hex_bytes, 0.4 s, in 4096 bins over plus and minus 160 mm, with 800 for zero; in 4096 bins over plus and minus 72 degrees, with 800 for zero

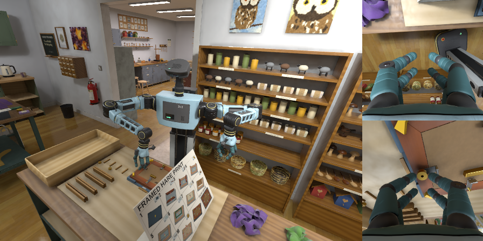R -228 720 846, -15 98 -14, 69 0 -72, 22, tips 19 -19 131, 19 19 131, -19 18 131, -19 -18 131. L 276 575 793, 0 100 0, -82 0 58, 21, tips 18 19 131, 19 -19 131, -19 -19 131, -19 19 131. Base. Camera 787, 2 42 91, 100 -4 0

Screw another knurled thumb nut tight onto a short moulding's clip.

80D7AA8168767FAA2BFF28008897CA80072479D8007347A68008D27A6800800800800800800CF5800800800800800800800800800800800800800800800
